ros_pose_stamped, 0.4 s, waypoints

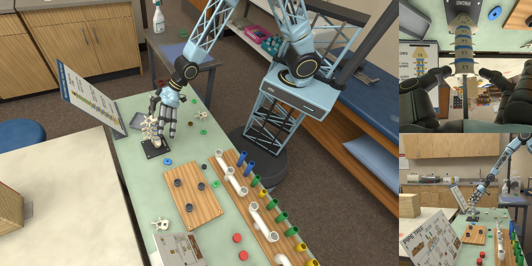R 701 -386 227, 57 -18 -80, 39 92 7, 59, tips 0 -42 167, 30 125 157, 0 40 168, -30 122 159. Base. Camera 1106 129 934, -53 -34 -78, -62 78 8
pose: {position: {x: 0.7006, y: -0.3859, z: 0.2265}, orientation: {x: 0.197, y: 0.928, z: -0.031, w: 0.314}}
gripper: {position: 0.0591}
thumb: {thumb_x: 0.0000, thumb_y: -0.0425, thumb_z: 0.1671}
index: {index_x: 0.0303, index_y: 0.1245, index_z: 0.1570}
middle: {middle_x: 0.0000, middle_y: 0.0399, middle_z: 0.1684}
ring: {ring_x: -0.0303, ring_y: 0.1220, ring_z: 0.1594}
base: {forward: 0.0000, left: 0.0000, turn_left: 0.000}

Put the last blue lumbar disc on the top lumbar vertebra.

pose: {position: {x: 0.6704, y: -0.3649, z: 0.2465}, orientation: {x: 0.212, y: 0.934, z: -0.017, w: 0.286}}
gripper: {position: 0.0511}
thumb: {thumb_x: 0.0000, thumb_y: -0.0379, thumb_z: 0.1595}
index: {index_x: 0.0303, index_y: 0.1244, index_z: 0.1571}
middle: {middle_x: 0.0000, middle_y: 0.0349, middle_z: 0.1604}
ring: {ring_x: -0.0303, ring_y: 0.1254, ring_z: 0.1562}
